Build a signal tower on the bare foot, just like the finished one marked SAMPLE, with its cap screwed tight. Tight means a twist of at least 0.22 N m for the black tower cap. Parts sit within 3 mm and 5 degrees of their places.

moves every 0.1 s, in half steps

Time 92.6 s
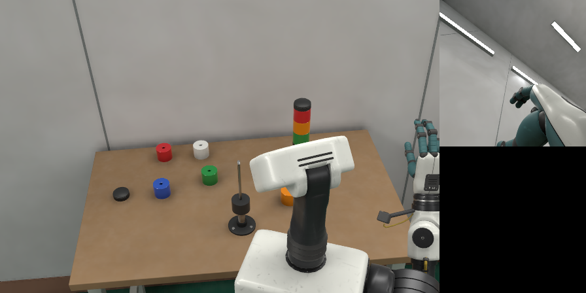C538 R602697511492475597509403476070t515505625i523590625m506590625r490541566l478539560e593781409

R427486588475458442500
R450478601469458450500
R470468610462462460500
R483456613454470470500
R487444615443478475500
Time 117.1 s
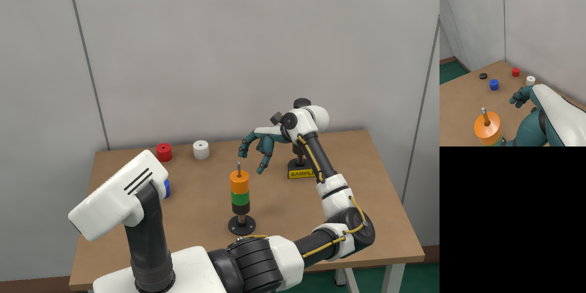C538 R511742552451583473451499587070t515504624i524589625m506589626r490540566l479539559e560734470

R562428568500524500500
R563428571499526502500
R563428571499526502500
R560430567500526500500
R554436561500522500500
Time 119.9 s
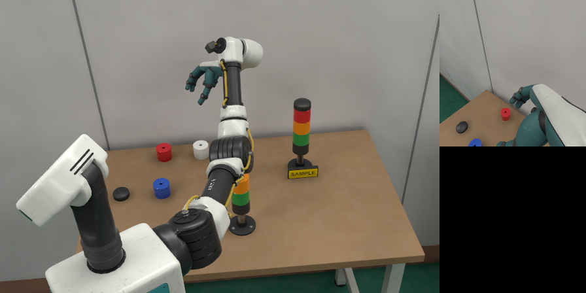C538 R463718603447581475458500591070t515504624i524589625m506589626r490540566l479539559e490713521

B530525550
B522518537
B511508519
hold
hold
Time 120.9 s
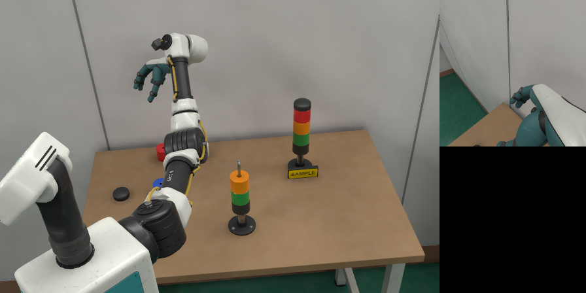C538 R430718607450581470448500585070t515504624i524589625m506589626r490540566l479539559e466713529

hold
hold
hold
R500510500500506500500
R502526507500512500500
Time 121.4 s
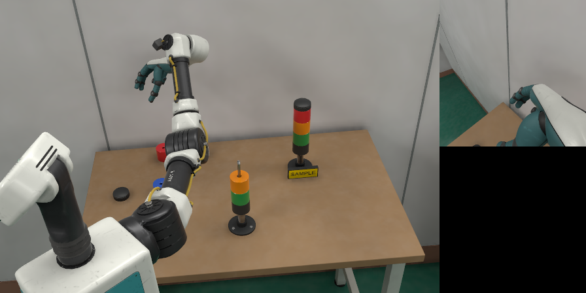C538 R431718608450581470449500586070t515504624i524589625m506589626r490540566l479539559e467714529

R506544513500522500500
R508556520500528500500
R510570525500534500500
R508576529502538501500
R507578528502540501500
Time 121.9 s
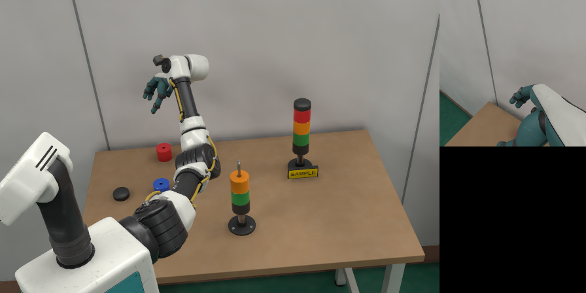C538 R433734614444581483472500596070t515504624i524589625m506589626r490540566l479539559e474726525

R505578527500542500500
R505576527500542500500
R504576525500542500500
R502576522502540501500
R502576518502542501500
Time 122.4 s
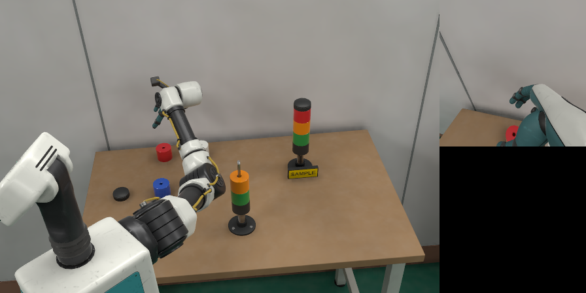C538 R434754623442581504507500600070t515504624i524589625m506589626r490540566l479539559e475739519

R503574516500542500500
R501572513500542500500
R498570510500540500500
R498568506500538500500
R497558501500534500500
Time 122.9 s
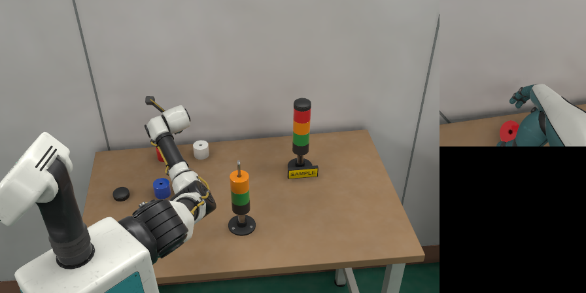C538 R435772627446581523540501592070t515504624i524589625m506589626r490540566l479539559e467749514

R498546499503528499500
R499532497503520499500
R499520497500514500500
R501508496500508500500
hold
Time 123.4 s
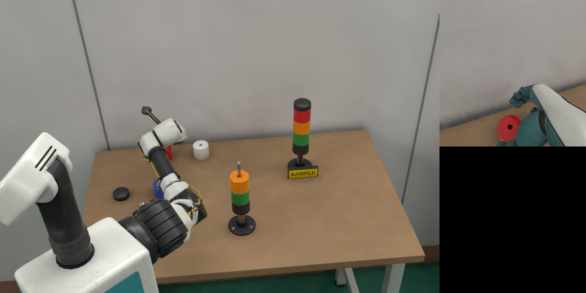C538 R435781628451581532555500584070t515504624i524589625m506589626r490540566l479539559e462753512

hold
R499494497
hold
R499508497t500512500i500488500m500488500
R501530498
R501544498t500502500i500499500m500497500
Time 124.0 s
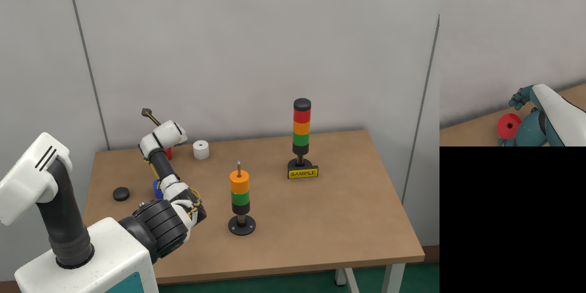C538 R435784628451581532555500584054t515512625i524580626m506581626r490540566l479539559e461754512

R501542498t500506500i499498500m500498499r500500499
R501528498t500512499i499495500m500495499r500500497l500501498
R501514496t501520497i499489499m500490498l501500497
Rr500500497l501501497
Rt501517497i499490498m500491498r500500497l501501497
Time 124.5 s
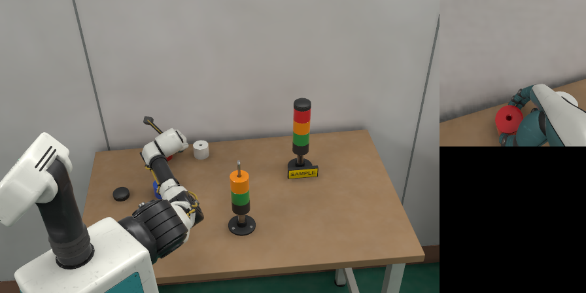C538 R435790628451581533555500584047t516517624i524579626m506579625r491540563l479539557e460754511

Rt500515498i499491499
Rt500513498i499492499m500492499r500500497l500500498
Rt500512498m500493499r500500497l500500498
R500498496t499510498i500494499m500495499l500500498
R500484496500506500500t499509499i500495499r499501497l500501498
R500466494499510502500t499508499m500496499l500501498
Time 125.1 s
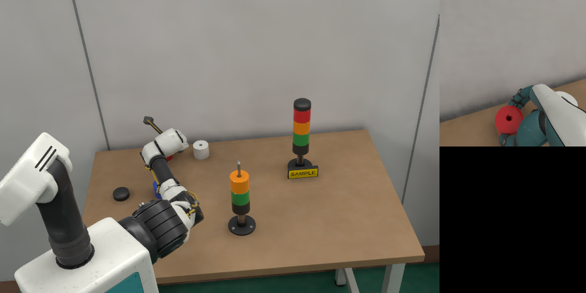C538 R435790628451581533556500583047t515516624i524578625m506578625r490540558l479540553e460754511

R502440490499516502500i499496500
R506422485501520503500t501510499r500501499l500501499
R508406479502524501500r500502499
R512394474502524501500t502511499i500495500m500495500
R516390470500522500500m500495499
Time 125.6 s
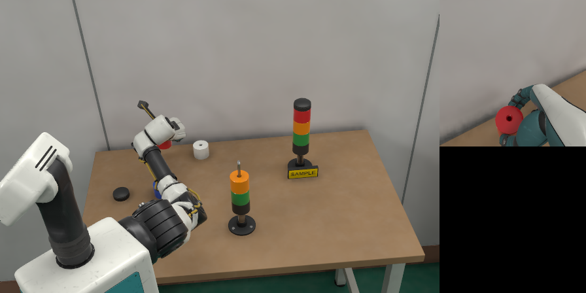C538 R437772625457580542569500572048t515516624i524579626m506579625r490542556l478542551e462755511

R519388466500520500500t501510499
R520388465500518500500t501509499i499495499
R520388463500516500500t500508499m500496499
R522390463498512499500t500507499i499496499
R523392462498508499500r500500501l500500501
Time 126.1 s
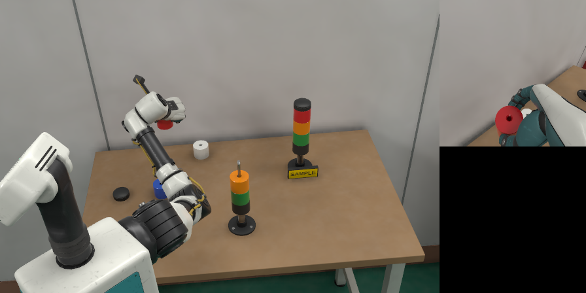C538 R442746617463580548579500561048t515515624i524578625m506578625r490543556l478542551e465750514

R523394462498504499500t501509499
R524402460498502499500t501511499i500495500
R522416463t501512499m500495500r500500499l500500499
R518432468
R514452475498498499500t501510499m500495499r500501499
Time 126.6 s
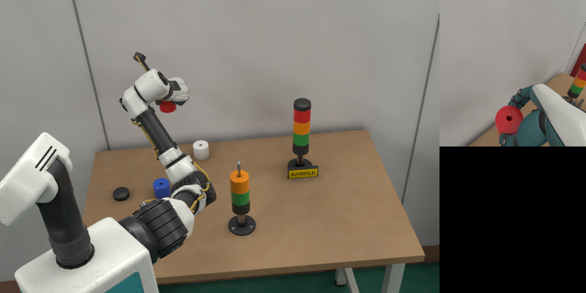C538 R447724608465580548581500559047t515516624i524579626m506579626r490542556l478542551e469743519

R512468479t501508499
R507482486t501506499i499496499m500496498
Rt501505499m500497499r500499501l501499501
Ri499498500r500499502l501499502
Rt500510499i500497500m500497500
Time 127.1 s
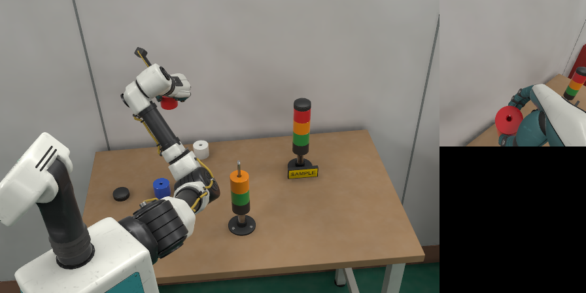C538 R449721606465581547580501559048t516515624i524578625m506578625r490542557l478541552e471741519

Rt500513498i500495499m500495499
Rt500514498i500493499r500501499l500501499
Rm500493498
R499494497t501512499m500494499
Rt501511499i499494500r499500499
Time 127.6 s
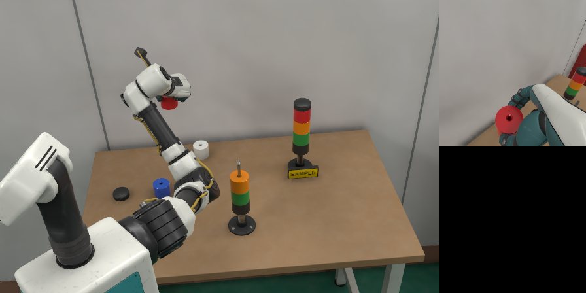C538 R449721606465581547580501559047t515516624i524578625m507578625r490543557l478542551e471741519

Rt501510499i499495500
Rt501510499m500495499
Rt501509499i499496499m500496499
Rt501508499
Rt501507499m500497499 B501502497
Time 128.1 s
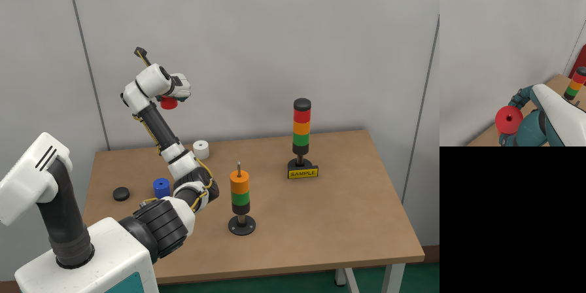C538 R449720606465581547580501559048t515516624i524578625m507578625r489543556l478542551e471741519

Rt501508499i500496500r500500501 B502507489
Rt501510499m500496499 B505516476
Rt501512499i500495500m500495500r501500500 B508524463
R494492493i499494499m499494499r500500499 B510532452
B513538442
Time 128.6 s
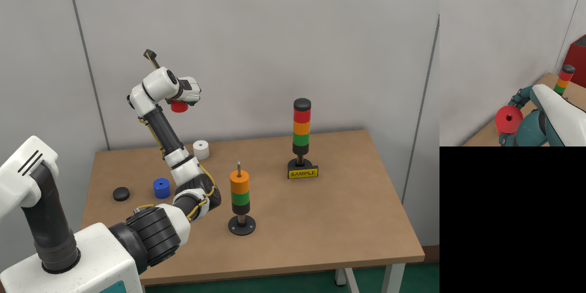C538 R459720599469581550586501551047t516516624i524579626m506578625r490543557l478542551e472741511

Rt500510499m500495499 B515544432
Rt500509499i500496500 B517548425
Rt500508499m500496499 B519551420
B520553418
Rt500507499m500497499 B519552419
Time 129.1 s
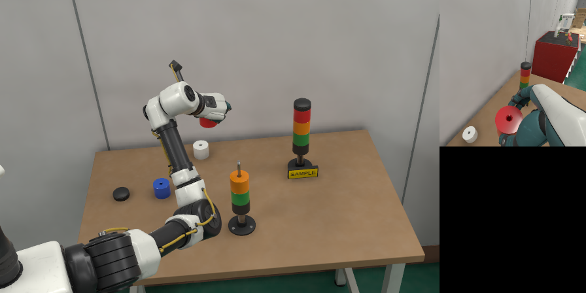C538 R482720576483581556596501527048t516515625i524578626m506578625r490543556l478542551e471741488

Rr500500501l501500501 B518551421
B518548425
Rt500508499 B516543432
Rt501509499m500496499 B514539440
Rt501510499r500500499l500500499 B511532450
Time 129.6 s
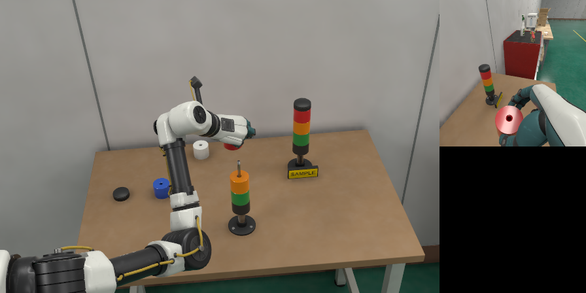C538 R498720550498581559600501502048t515515624i524578626m506578625r490543557l479542552e466741466

Ri499495499 B508524462
B505516475
Rt501509499 B502508488
Rt501510499
hold
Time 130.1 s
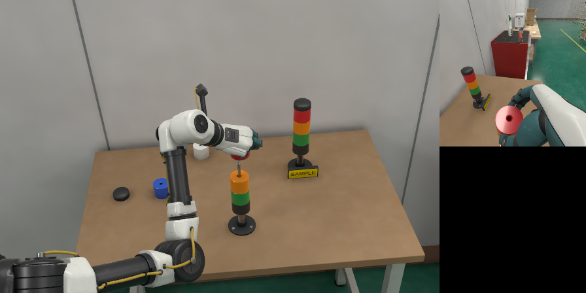C538 R501721541503581559600501494047t515515624i523578625m506578625r490543557l478542551e463740459

Rm500495500
Rr500501499
Rm500495499
hold
Rt500509499i500496500m500496499
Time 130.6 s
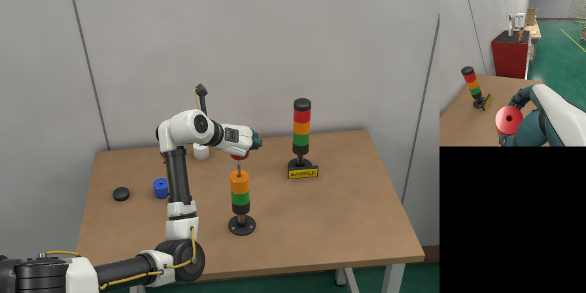C538 R501720541503581559600501494047t515515624i523578625m506578625r490543556l478542551e462741460

Rt500508499
Rr500499500
hold
hold
R494502498498500499500m500497499r500500501l500500501
R490510498494500498500
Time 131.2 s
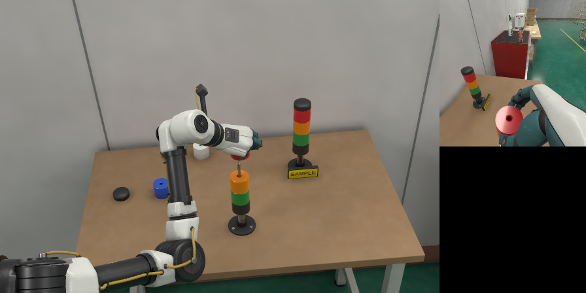C538 R501721541503581558600501494048t515515624i524578626m506578625r490543556l478542551e462741460

R489516500493500495500
R489514500493500495500
R492512499
R495512496
R497514497t501509499m500496499r500500499
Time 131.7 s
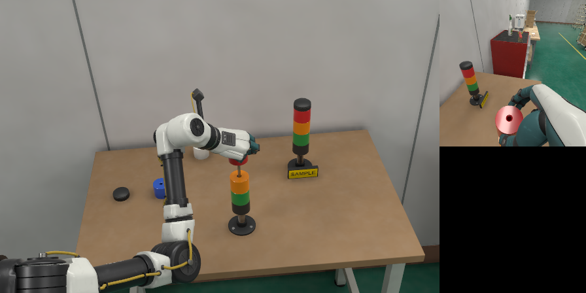C538 R500725541505584555600498494048t515515624i524578626m506578625r490543557l478542552e460744461

R499516497l501500499
R499522497
R499530497
R497538497
R496540499
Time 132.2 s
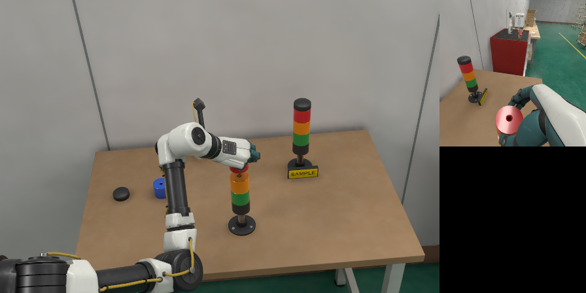C538 R500733541505584555600498494048t515515624i524578626m506578625r490543556l478542551e461747456

R496536499
R498526499t500508499
R499514497t500503500i500498500m500498500
R497506497t500499500i500501500m500501500
Rt500497500i500503500m500503500
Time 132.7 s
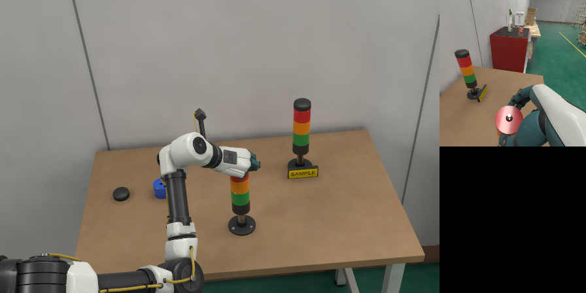C538 R500740541505584555600498494049t515515625i524579626m506579625r490543556l478542551e461750452

Rt500495500i500505500m500505500
R498496499t500493500i500507500m500507500r500499502l500500502
Rt500495500i500505500m500505500r500498506l500499503
Ri500502500m500502500l501498506
R497490497498498499500t500495500i500504500m500504500r500499503
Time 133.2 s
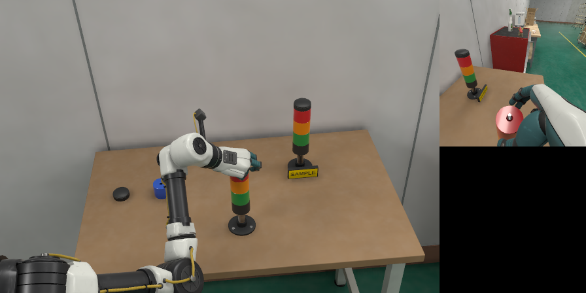C538 R500740541505584555600498494063t515508624i524586626m506586625r490541561l478540554e461750452

R496472494497492501500t500496500r500500502l500500503
R493450495496486500500r500500502l500500502
R484430498494478500500
R468418505489470500500r500500502l500499502
R444412518487464500500r500500502
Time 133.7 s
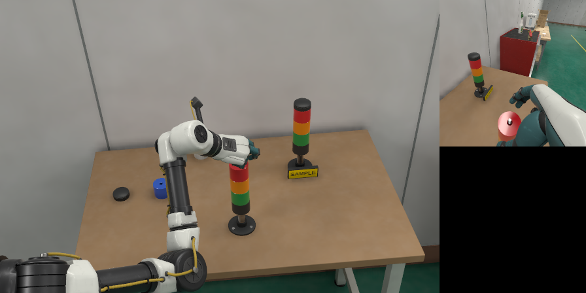C538 R497728541497586551600499508070t515504625i524589626m506589625r490541564l479540558e463743457

R424420532488462498500
R406434542489460496500
R398454545489460496500
R391474545489460496500
R391492545489462496500
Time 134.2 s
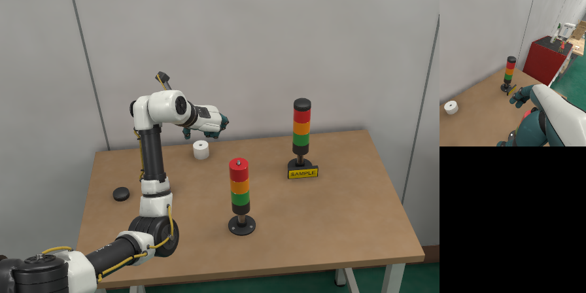C538 R474715551484591538591499541070t515504624i524589626m506589625r490541565l478539559e445737478

R390506544489460494500
R390520542489460494500
R391534540492460493500
R396546538492460493500
R399556535492460493500
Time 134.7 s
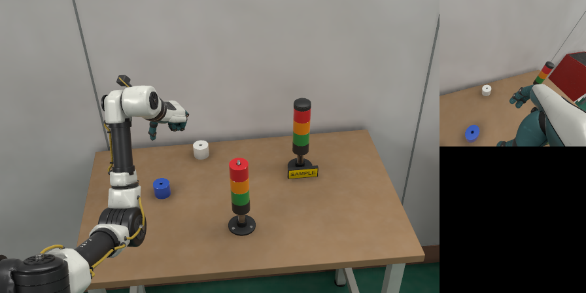C538 R448722562479595523572499570070t515504624i524589626m506589625r490541565l478539559e425738485

R404564535492460493500
R409572532493460491500
R412578531495460490500
R417580529495460490500
R421586528495460490500
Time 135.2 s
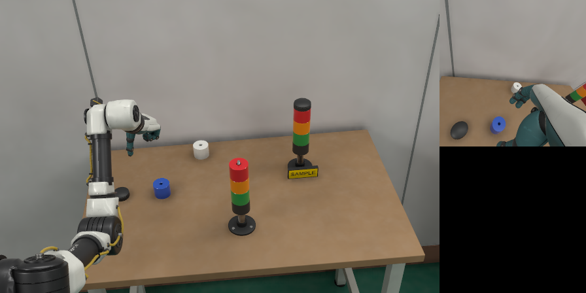C538 R426741570481598509544500590070t515504624i524589626m506589625r490541565l478539559e411745484

R426590528497460490500
R431594525498460489500
R433596524498460489500
R438598522500460489500
R445600520500462489500
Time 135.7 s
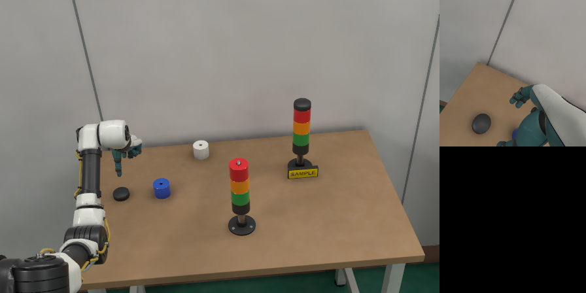C538 R409765577488599500510501599070t515504624i524589626m506589625r490541565l478539559e402750481

R457596518502464490500
R467586513502468490500
R480570508503474493500
R489548502502484494500
R496528499503490497500
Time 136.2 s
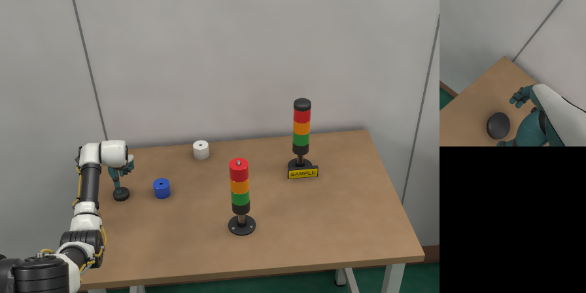C538 R403785581496600499485501599070t515504624i524589626m506589625r490541565l478539559e400751480

R496512499
R499502497500498500500
hold
hold
R499514497t500503500i500498500m500496500
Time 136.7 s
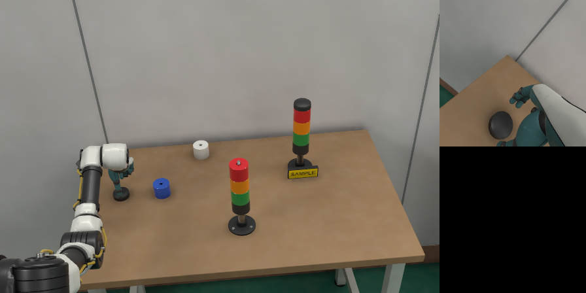C538 R402787581496600499483501599070t515504624i524589626m506589625r490541565l478539559e400751480

R498532499502500501500t500512500i500489500m500488500
R499540497
R499530497i500491500m500495500
R499516497t500503500m500497500
R496506499t500500499m500499500
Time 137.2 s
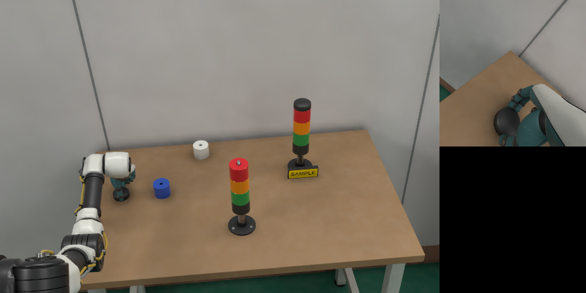C538 R403795581496600500483500599049t515515625i524579626m506579625r490541565l478539559e401753479

Rt500505499i499497499m500496499r500500499l501500499
Rt500509499i499496499m500496499r500500497l501500497
R499498497t501510499i499496499m500496499
R499498497t501512499i500494499m500494499r500500497
Ri500494500r500500497l501500498
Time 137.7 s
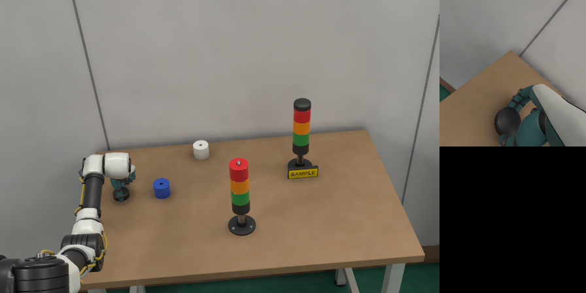C538 R402795581496600500483500599047t515515624i524578625m506578625r490540562l479539557e401753479

R504492495l501501498
R514478492501498498500r500500497l500501498
R529462485501494498500t500510499r500500497l500500498
R544448478500490500500t500509499i499495499l500500498
R561440469499488502500t500507499i499496499m500496499r500501498l500501498
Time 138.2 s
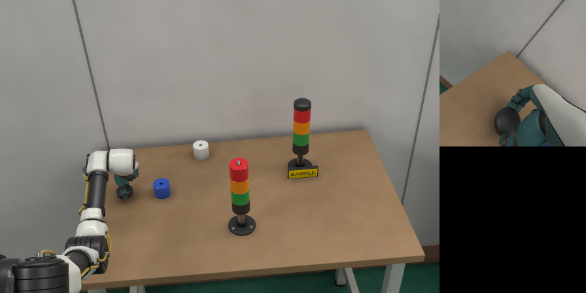C538 R408790578497600499479500598047t515515624i524577626m506577625r491540558l479540553e404754478

R573430463499488502500i499497500m500497500
R580426462500486500500t501506500
R583424461500486500500t501508500i500497500r499501499
R585422461500486500500m500496499
R584422463500486500500t500507499
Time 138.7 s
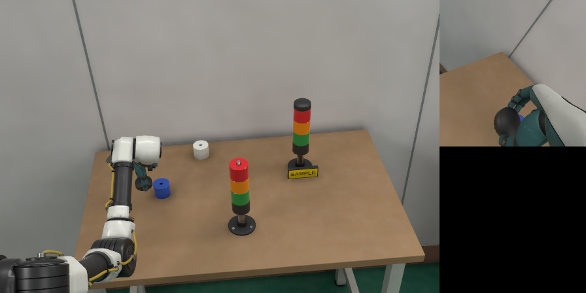C538 R427773569497600500469499595048t515515625i524577626m506577625r490542557l479541552e422754476

R584422463498486499500t500505499m500497499r500500501
R584422465498488499500i500498500l500500501
R584420465500488500500t500505500m500498500r500500502l500500502
R582420464500488500500t500507500m500497500
R584422465500488500500t501508499i499497499
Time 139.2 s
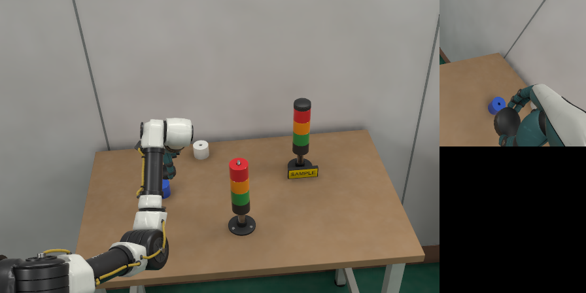C538 R448754560497600499458500591048t515514624i524578626m506578625r490542559l478541554e442745474

R584422465500490500500i499496499m500495499r500500499l500500499
R587424466501490498500t501506499m500496499r500500499
R585426466501490498500t500506500l501500500
R590430465501490498500
R592434464501492498500t500508499m500496499l501500500
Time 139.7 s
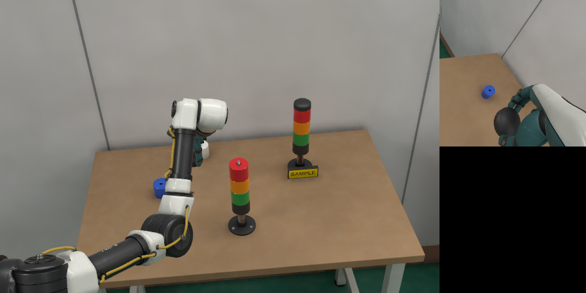C538 R470737552498600499450500587048t515514625i524577625m506577625r490542558l479541553e457731472

R594444465501492498500t500509499
R596456465501492498500l500500499
R590472465501492498500t500508499r500501499
R578486469501494498500
R559496473501496496500
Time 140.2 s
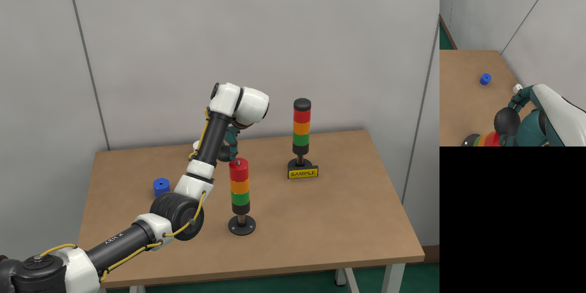C538 R494728544499600500445500583047t515515624i524577625m506577625r490542558l478541552e463715472

R541498481
R525498486
hold
hold
hold
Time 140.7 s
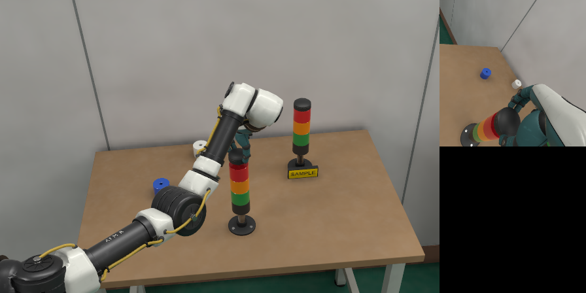C538 R500729541500600500444500583047t515515624i524577625m506577625r490543557l478541552e465711471

hold
R497496497500498500500
R496498499
R497500501497500501500
R497506501
R496510499
